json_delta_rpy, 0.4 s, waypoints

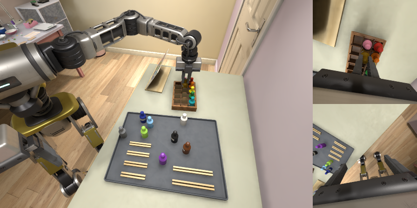R 403 16 267, 0 0 -100, 0 -100 0, 110. L 257 637 86, 0 0 -100, 70 72 0, 14. Base. Camera 623 184 560, -54 38 -75, 62 79 -4

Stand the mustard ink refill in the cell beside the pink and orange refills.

{"right": {"position": {"x": 0.0, "y": -0.1, "z": 0.0}}, "left": {"position": {"x": 0.1, "y": 0.1, "z": -15.4}, "grip": 0.00}, "base": {"forward": 0.1, "left": 0.0, "turn_left": 0.0}}
